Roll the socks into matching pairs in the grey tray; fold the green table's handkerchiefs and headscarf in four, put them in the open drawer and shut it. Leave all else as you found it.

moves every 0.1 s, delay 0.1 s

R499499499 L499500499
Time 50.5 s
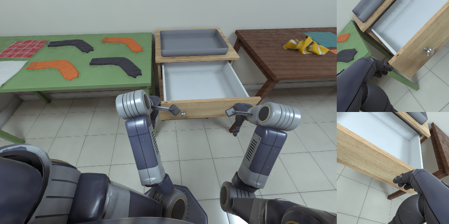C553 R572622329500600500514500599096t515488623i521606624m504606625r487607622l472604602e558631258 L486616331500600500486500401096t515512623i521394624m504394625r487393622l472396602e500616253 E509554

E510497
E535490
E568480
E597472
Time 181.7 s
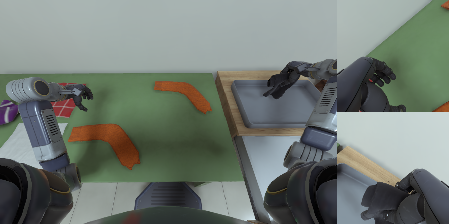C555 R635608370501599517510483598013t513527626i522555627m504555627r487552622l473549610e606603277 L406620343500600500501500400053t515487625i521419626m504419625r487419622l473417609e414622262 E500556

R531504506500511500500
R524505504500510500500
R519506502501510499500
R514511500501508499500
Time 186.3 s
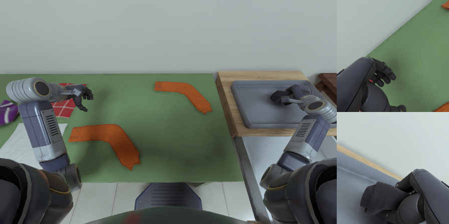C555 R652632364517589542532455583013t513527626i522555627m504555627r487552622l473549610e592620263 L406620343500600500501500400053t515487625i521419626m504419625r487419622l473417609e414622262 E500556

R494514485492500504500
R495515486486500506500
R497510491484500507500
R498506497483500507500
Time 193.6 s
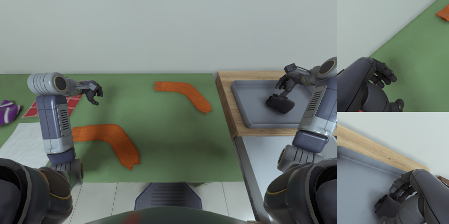C555 R631616360500600500534500594048t515515624i521578625m504579626r488580622l473579609e602608275 L419620350500600500500500400036t516475623i520426625m504423625r487423622l472421609e415621268 E500556

R457500502500506500500t500505499i500496500m500498499e487509504 L537502522501501500500
R455501502499506501500t500502500i500499500m500499500 L538502524501501500500
R454501502499506501500t500506500i500497500m500498500 L539503525500501500500
R454501503500506500500t500499500i500501500m500500501 L538503525500501500500
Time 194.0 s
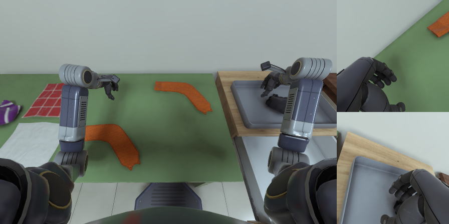C555 R612616361500600499543501590042t515518624i521575625m504576625r488577622l473579609e596612276 L435621361500600500499500400043t515482624i521424626m504424625r487423622l472421609e418619277 E500556

R453501503500506500500t500499500m500501500 L538504526
R452501502500507500500m500501500 L538505526501501499500
R453501503500507500500 L536505526501502500500e511486524
R453502503500507500500 L535505526
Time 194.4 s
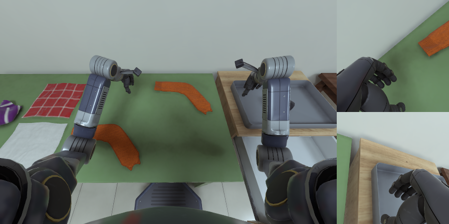C555 R590617362500600500552501586043t515518624i521576625m504576625r488577622l473579609e588615280 L452623373500600500497500400044t515482624i521424626m504424625r487423622l472421609e423614288 E500556

R452506503500508500500e485498516 L534506525500501500500
R451510503500509500500 L532507525500501499500
R452514504500510500500 L530507524501501499500
R455519504499510500500 L529508523
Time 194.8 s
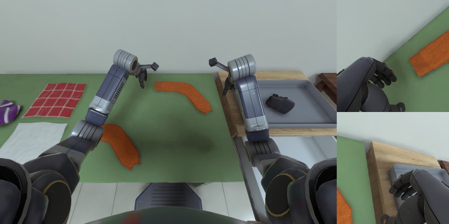C555 R569619364500600500562500578043t515518624i521576625m504576625r488577622l473579609e581615287 L468626385500600499495499400044t515482624i521424626m504424625r487423622l472421609e429607298 E500556

R464522502499510500500 L526513522
R474523501500508501500 L523519520
R483525501501505501500 L520522518
R490528500 L518523517
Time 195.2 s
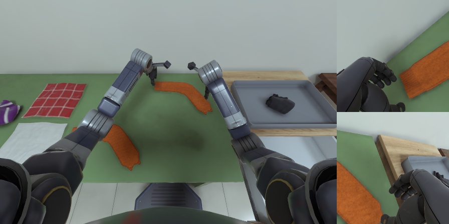C555 R553629365500600499573501568043t515518624i521576625m504576625r488577622l473579609e572616290 L480633396500600499494499400044t515482624i521424626m504424625r487423622l472421609e439602305 E500556

R494529499500500500500e498507490 L515523515
R497527499e500505491 L512519513
R499516499 L506511507
hold
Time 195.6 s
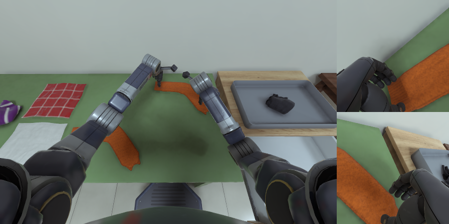C555 R550642365500600499574501567043t515518624i521576625m504576625r488577622l473579609e570620286 L487643403500600499495499400044t515482624i521424626m504424625r487423622l472421609e447598308 E500556

hold
hold
hold
hold
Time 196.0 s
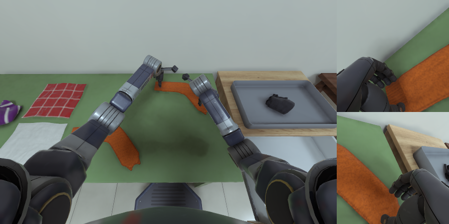C555 R549643365500600499574501567043t515518624i521576625m504576625r488577622l473579609e570620285 L487644404500600500495500400044t515482624i521424626m504424625r487423622l472421609e448598308 E500556

R500504499 L499503499
R499508498 L499507499
R499510497 L498509498
R499510496 L498509498
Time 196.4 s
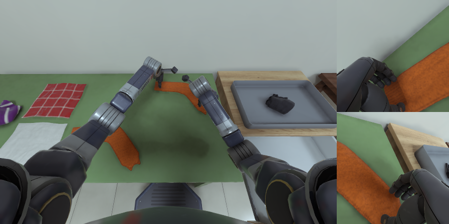C555 R549646365500600499574501567043t515518624i521576625m504576625r488577622l473579609e569621284 L487646404500600500495500400044t515482624i521424626m504424625r487423622l472421609e448598308 E500556

R499510496501499500500 L498509499
R499508497 L499507499
R500505498 L499504499
hold
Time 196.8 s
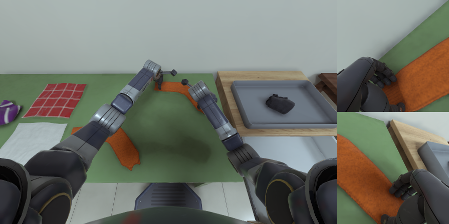C555 R549650364500600500573500568043t515518624i521576625m504576625r488577622l473579609e569623281 L486650404500600500495500400043t515482624i521424625m504424625r487423622l472421609e448599308 E500556

Li501500500
hold
Rt500499500 Lt499500500
Rt500504500i500496500m500496500r500495500l500496500 Lt499496500i500504500m499504500r500504500l500503500
Ri500495500m500495500r500494500 Lt500495500i500505500r500505500l500504500
Rt500504500r500494500l500495500 Li500505500m500504500r500505500l500504500
Rt500504500i500495500m500496500r500494500l500495500 Lt500496500i500505500m500504500r500505500l500504500
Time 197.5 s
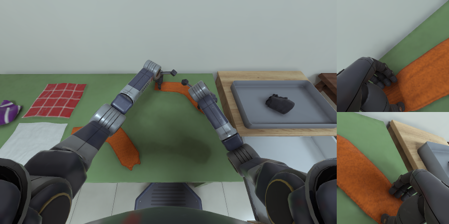C555 R549650364500600501573500568039t515520624i521574625m504573625r488573622l473576609e569623281 L486650404500600500495500400038t515480624i521427625m504427625r487426622l472424609e448599308 E500556

Ri500495500m500496500r500494500 Lt500496500i500505500m500504500r500505500l500504500
Rt500504500m500496500r500494500l500495500 Lt500496500i500505500m500504500r500505500l500505500
Rt500504500i500495500m500496500r500494500l500495500 Lt500496500i500505500m500504500r500505500l500505500
Rt500504500i500495500m500496500r500494500l500495500 Lt500496500i500505500m500504500r500505500l500505500
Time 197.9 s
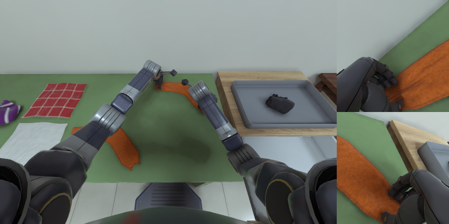C555 R549650364500600501573500568031t515523624i521569625m504568625r488566622l473571609e569623282 L486650404500600500495500400029t515476624i521432625m504431625r487432622l472429609e448599308 E500556

Rt500504500i500495500m500496500r500494500l500495500 Lt500496500i500506500m500504501r500505500l500505500
Rt500505500i500495500m500496500r500494500l500495500 Lt500495500i500506500m500504501r500505500l500506500
Rt500505500i500495500m500496500r500494500l500495500 Lt500495500i500506500m500505500r500505500l500506500
Rt500505500i500495500m500496500r500494499l500495500 Lt500495500i500506500m500506500r500505500l500506500
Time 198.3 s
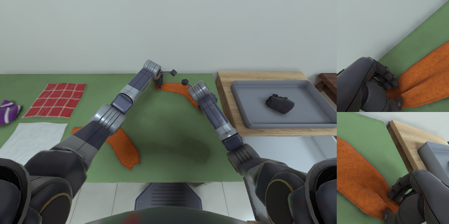C555 R549650364500600501573500568022t515527624i521563625m504564625r488559622l473564609e569623282 L486650405500600500495500400020t515472624i521439626m504436626r487438622l472435609e448599308 E500556

Rt500505500i500495500m500496500r500494499l500495500 Lt500495500i500506500m500505500r500505500l500506500
Rt500505500i500494500m500496501r500494500l500495500 Lt500495500i500507500m500505500r500505500l501506500
Rt500506500i500494500m500496501l500495500 Lt500494500i500507499m500506500r500505500l501506500
Rt500506500i500494500m500495500r500496500l500495500 Lt500494500i500508498m500505500r500505500l500506500
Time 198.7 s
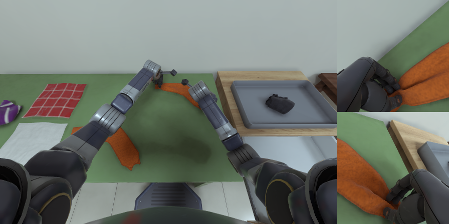C555 R549650365500600501573500568011t515532625i521558626m504559625r488551622l472558609e569623282 L486649405500600501495501400008t515467625i521445626m504443625r487444622l472443610e448599308 E500556

Rt500506500i500493500m500495500l500495500 Lt500494500m500506500r500505500l500506500
Rt500506500i500493499m500495500l500495500 Lt500492499m500506499r500506500
Rt500506499i500494498m500495500l500496500 Lt500497499m500506500
Rt500507499m500495499 Lt501488496i499506498m500503498
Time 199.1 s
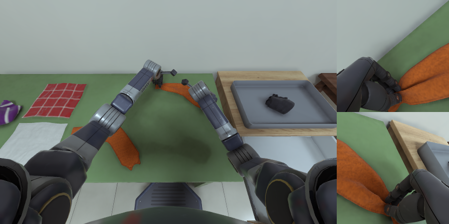C555 R549650365500600501573500568000t515537625i521552626m504553626r488547622l472551609e569623282 L486649405500600500495500400001t515464626i522449626m504448626r487451622l472450610e448599308 E500556

Rt500505499i499497499m500499500 Lt502475490i498513495m501506496
Rt501517494i499491497m500497498 Lt504463483i497519492m501508495
Rt503529487i498483493m500493496 Lt505461481i497520490m501509495
R500502499t505537481i497478490m500490495
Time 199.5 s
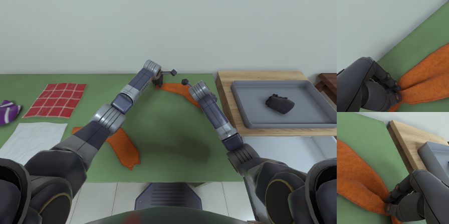C555 R549650365499600501573500568000t515538625i521552626m504551626r488547622l472549609e569622282 L486649404500600500495500400000t515464625i521450626m504450625r487453622l472451610e448599308 E500556

hold
hold
Rt506535482 Li496521490
Rt507535482m503490495
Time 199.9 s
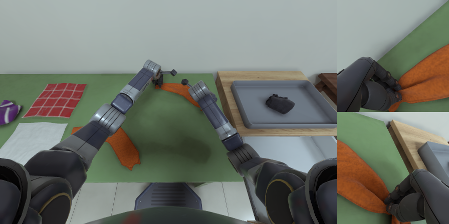C555 R549650365499600501573500568000t513541624i522548625m502551625r488547622l472549609e569622282 L486649404500600500495500400000t516463625i523448626m504450625r487453622l472451610e448599308 E500556

hold
hold
Rt506535482
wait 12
R500500499 L500500498
R500492500 L501491497
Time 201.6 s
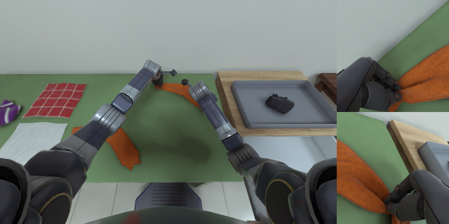C555 R549650365500600500573500568000t514541624i522548625m504552626r488547622l472549609e569622282 L486649404500600500495500400000t515462625i522448626m504450625r487453622l472451610e448599308 E500556

R499483501 L502480496
R499475500 L502472494
R498473498 L501470491
R498473497500499500500 L499472487e491498501
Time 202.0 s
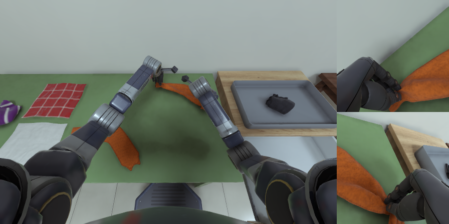C555 R549643364500600500573500568000t514542624i522548625m505552626r488547622l472549609e569621284 L487642403500600500495500400000t515462625i522448626m504450625r487453622l472451610e447599307 E500556

R498475495500497499500 L498474484500499500500e489500500
R497476489500496500500 L496476479500498500500
R497477482500496500500 L494477474500498500500
R497478476500496500500e505499498 L491479469499498500500
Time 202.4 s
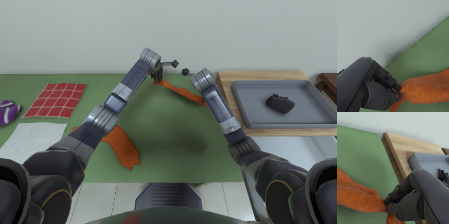C555 R548632362500600500571500571000t514542624i522548625m505552626r488547622l472549609e570619287 L487630396500600501496501400000t515462625i522448626m504450625r487453622l472451610e442600306 E500556

R496481472499496500500e505501496 L490482467499498500500
R495486473500496500500e497505494 L490487470
R495489477500497500500e474516485 L491491473499499500500
R496491477500498500500e454520478 L491493474499498501500
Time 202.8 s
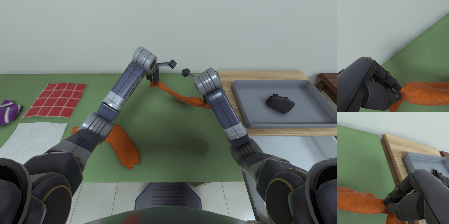C555 R546624351500600501566500575000t514542624i522548625m505552626r488547622l472549609e571620285 L483623383501600501499501400000t515462625i522448626m504450625r487453622l472451610e436606302 E500556

R496494474499498500500e453518475 L490495473
R497495475499498499500e463512477 L490496474500499500500
R500497485e480505487 L494498484
R501499495e494502496
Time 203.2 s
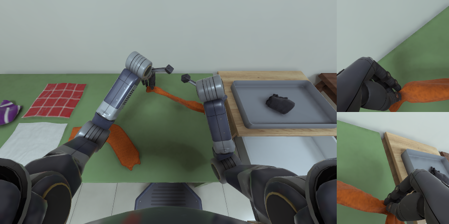C555 R545620341500600500563500577000t513542624i522548625m505552626r488547622l472549609e552628275 L479620371500600501501501400000t515462625i522448626m504450625r487453622l472451610e433611296 E500556

L501500500
hold
hold
hold
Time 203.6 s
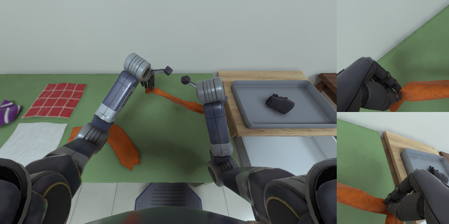C555 R545620340500600500563500577000t513542624i522548625m505552626r488547622l472549609e550628273 L478621370500600500501500400000t515462625i522448626m504450625r487453622l472451610e432611295 E500556

hold
R500500499 L500499499
L500499499
hold
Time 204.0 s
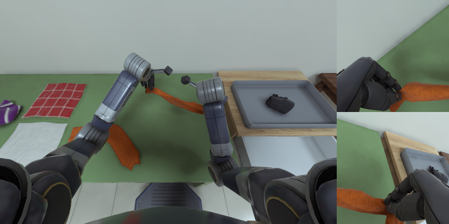C555 R545620340500600500563500577000t513542624i522548625m505552626r488547622l472549609e551628274 L478620370500600500501500400000t515462625i522448626m504450625r487453622l472451610e433611296 E500556

hold
hold
hold
hold
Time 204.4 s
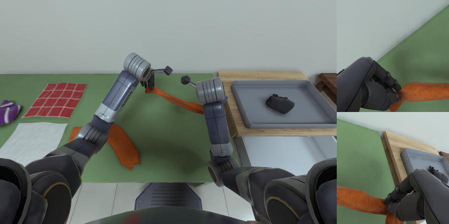C555 R545620340500600500563500577000t513542624i522548625m505552626r488547622l472549609e551628274 L478620370500600500501500400000t515462625i522448626m504450625r487453622l472451610e433611296 E500556

hold
hold
hold
B499504500
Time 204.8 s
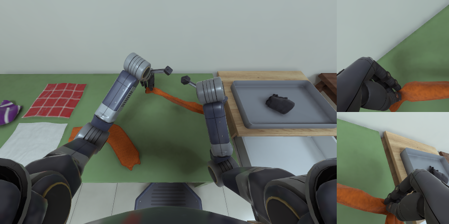C555 R545620340500600500563500577000t513542624i522548625m505552626r488547622l472549609e551628274 L478620370500600500501500400000t515462625i522448626m504450625r487453622l472451610e432611296 E500556

B496511500
B492520500
B489529500
B486538500
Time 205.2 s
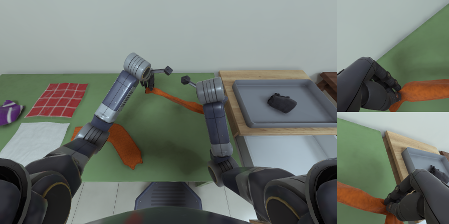C555 R544621339500600500563501577000t513542624i522548625m505552626r488547622l472549609e549628273 L478620370499600500501500400000t515462625i522448626m504450625r487453622l472451610e431611295 E500556

B483545500
B481551500
B480555500
B478559499
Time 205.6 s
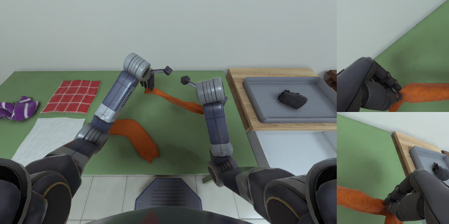C555 R545620340500600500563500577000t513542624i522548625m505552626r488547622l472549609e550628273 L478620370500600500501500400000t515462625i522448626m504450625r487453622l472451610e432611295 E500556

B477561499
B477562500
B477561500
B478560500
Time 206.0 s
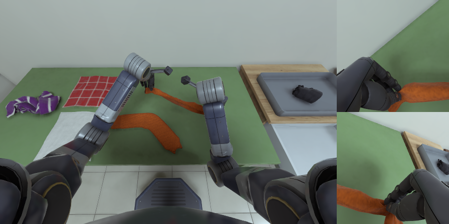C555 R545620340500600500563500577000t513542624i522548625m505552626r488547622l472549609e551628274 L478620370500600500501500400000t515462625i522448626m504450625r487453622l472451610e433611296 E500556

B479557500
B481552500
B483546500
B486539500
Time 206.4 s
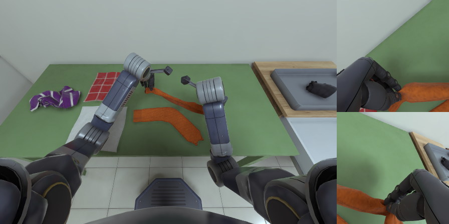C555 R545620340500600500563500577000t513542624i522548625m505552626r488547622l472549609e551628274 L479620370500600500501500400000t515462625i522448626m504450625r487453622l472451610e433611296 E500556

B488531500
B491523500
B495515500
hold
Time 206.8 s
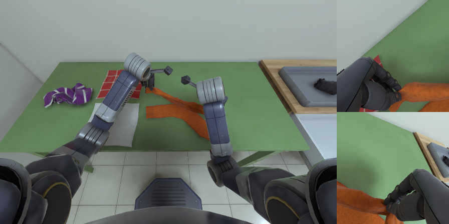C555 R546620340500600500563500577000t513542624i522548625m505552626r488547622l472549609e552628274 L479620370500600500501500400000t515462625i522448626m504450625r487453622l472451610e434611296 E500556

hold
hold
hold
hold
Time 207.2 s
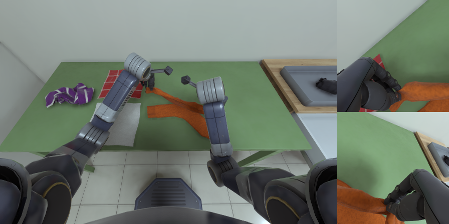C555 R545621340500600500564500577000t513542624i522548625m505552626r488547622l472549609e550628273 L478620370500600500501500400000t515462625i522448626m504450625r487453622l472451610e432611296 E500556

hold
hold
hold
hold
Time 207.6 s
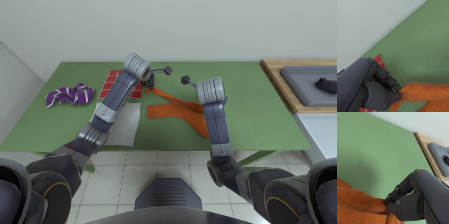C555 R545620340500600500563500577000t513542624i522548625m505552626r488547622l472549609e551628274 L478620370500600500501500400000t515462625i522448626m504450625r487453622l472451610e433611296 E500556

hold
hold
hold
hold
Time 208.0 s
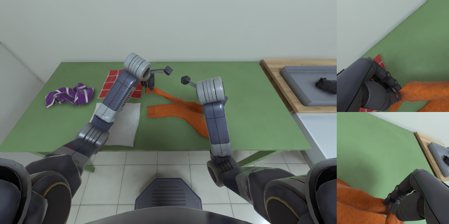C555 R545620340500600500563500577000t513542624i522548625m505552626r488547622l472549609e551628274 L478620370500600500501500400000t515462625i522448626m504450625r487453622l472451610e432611296 E500556

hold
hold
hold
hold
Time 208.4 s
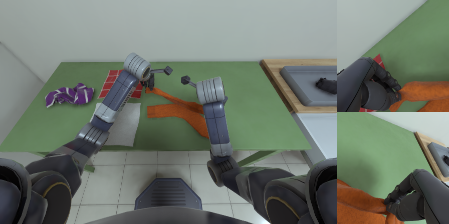C555 R545620340500600500563500577000t513542624i522548625m505552626r488547622l472549609e551628274 L478620370500600500501500400000t515462625i522448626m504450625r487453622l472451610e432611296 E500556

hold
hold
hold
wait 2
R500500504500497500500 L500504499
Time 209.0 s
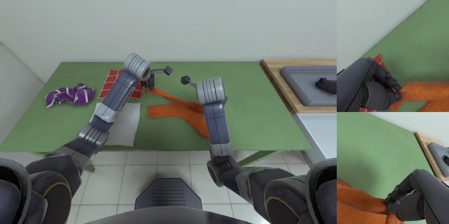C555 R545620340500600500563500577000t513542624i522548625m505552626r488547622l472549609e551628274 L478620370500600500501500400000t515462625i522448626m504450625r487453622l472451610e432611296 E500556

R500500510500495500500 L500509498
R500501514500493500500 L501512497500499500500
R499501516500492500500 L501512497
R499503516501491500500 L501513497500499500500
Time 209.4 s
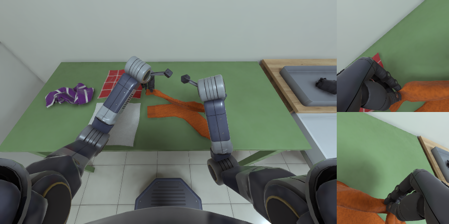C555 R545621344500600500558500582000t513542624i522548625m505552626r488547622l472549609e551627275 L478624370500600500502500400000t515462625i522448626m504450625r487453622l472451610e433613294 E500556

R499505515501491500500 L500515496
R499506514500491500500 L501515494500499500500
R498506514500490500500 L501515493
R498508513501490501500 L501514493500499500500
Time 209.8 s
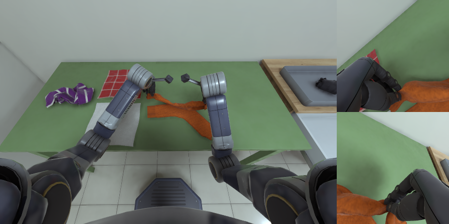C555 R544623351500600500546500589000t513542624i522548625m505553626r488547622l472549609e552627276 L479630368500600500503500400000t515462625i522448626m504450625r487453622l472451610e433616290 E500556

R498509511501490501500 L501514493
R497511509500491500500 L501514492500499500500
R495514507500493500500 L500514491
R495516505501494500500 L500513490500499500500
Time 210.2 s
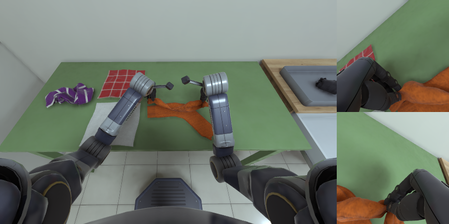C555 R543627357500600500532500595000t513543624i522548625m505553626r488547622l472549609e553627276 L479637365500600500505500400000t515462625i522448626m504450625r487453622l472451610e434620285 E500556

R496515503501495500500 L501511489
R498508497500499500500 L501510488501499500500
R500503491500503500500 L500510487500498500500
R501501487501506500500 L500509487
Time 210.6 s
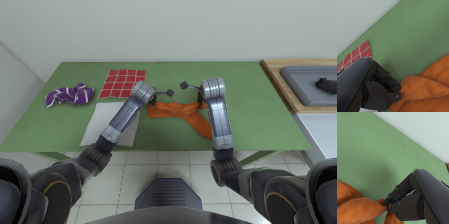C555 R541633358500600500526500597000t513543624i522548625m505553626r488547622l472549609e553628273 L479643361500600500506500400000t515462625i522448626m504450625r487453622l472451610e434623279 E500556

R502501485500507500500 L501508488
R503503483500507500500 L501507489
R503504482500508500500 L500505490500499500500e498503492
R503504481500508500500 L500502494
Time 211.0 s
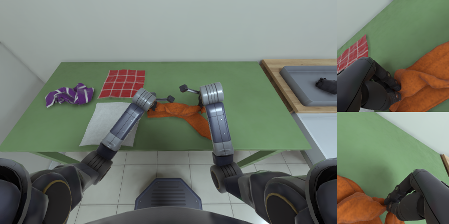C555 R542635352500600500536500593000t513543624i522548625m505553626r488547622l472549609e553630268 L480647356500600500507500400000t515462625i522448626m504450625r487453622l472451610e435626274 E500556

R504505481500508500500
R504507480500508500500
R504507480500508500500
R505507480500506500500
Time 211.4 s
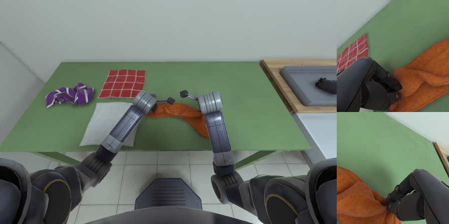C555 R544637344500600500547500588000t513543624i522548625m505553626r488547622l472549609e553632260 L480647355500600500508500400000t515462625i522448626m504450625r487453622l472451610e435626273 E500556

R505509480499505500500
R506510481499505500500
R506511482500505500500
R506511484500504500500
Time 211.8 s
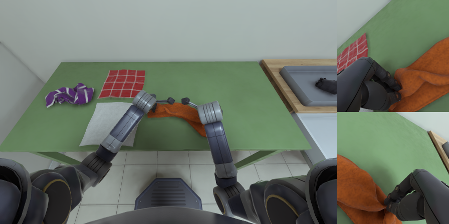C555 R546641335500600500555500584000t513543624i522548625m505553626r488547622l472549609e554633251 L480647355500600500508500400000t515462625i522448626m504450625r487453622l472451610e435626273 E500556

R505510485500503500500
R505509486500504499500
R504508488500503499500
R502505493
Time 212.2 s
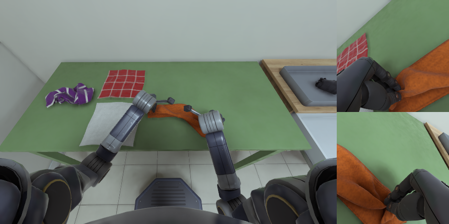C555 R549646329500600500560500580000t513543624i522548625m505553626r488547622l472549609e555633242 L480647355500600500508500400000t515462625i522448626m504450625r487453622l472451610e434626273 E500556

hold
hold
hold
hold
R500500499 L500500499
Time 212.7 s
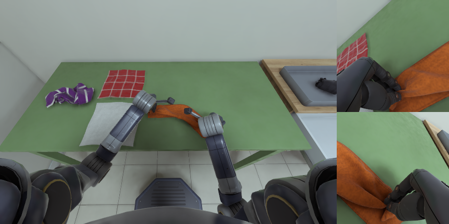C555 R549647327500600500560500580000t513543624i522548625m505553626r488547622l472549609e555633240 L480647355500600500508500400000t515462625i522448626m504450625r487453622l472451610e435626273 E500556

hold
hold
L499500499
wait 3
R501501499t505528486i497487494m500491495r499503501l499503500 Lt504468484i498518492m501506496r500497500l499497500
Rt503507496i499502500m499506499r499511501l497511502 L500500500t501489495i499500499m500492500r499486502l497487502
